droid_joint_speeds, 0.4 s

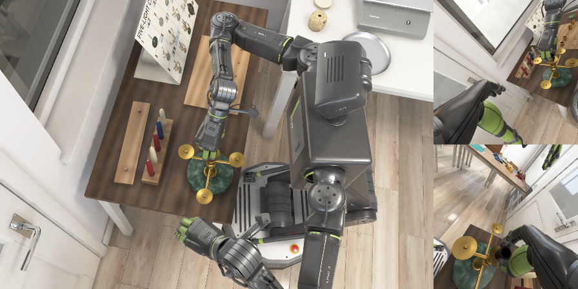R joints 78 34 -73 128 73 -71 24, 340 9 229, 1 0 -100, 35 94 0, 22, tips 16 29 124, 24 65 125, 5 66 125, -10 41 58, -22 41 53. L joints 71 79 -27 115 108 -94 1, 361 324 399, 0 0 -100, -77 64 0, 96, tips 15 12 123, 21 -106 124, 4 -106 125, -13 -107 122, -28 -104 102. Torso joints 405. Base. Camera 382 533 1448, -4 -41 -91, -100 -1 5

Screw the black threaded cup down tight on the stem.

[0.03, -0.11, -0.05, 0.20, -0.48, -0.34, 0.98, 0.93, 0.000, 0.000, 0.000, 0.000, 0.000, 0.000, 0.000, 0.000, 0.000, -0.002, 0.002, -0.003, -0.001, 0.002, -0.004, 0.00, 0.00, 0.00, 0.00, 0.00, 0.00, 0.00, 0.00, 0.000, 0.000, 0.000, 0.000, 0.000, 0.000, 0.000, 0.000, 0.000, 0.000, 0.000, 0.000, 0.000, 0.000, 0.000, 0.000, 0.000, 0.000, 0.000]
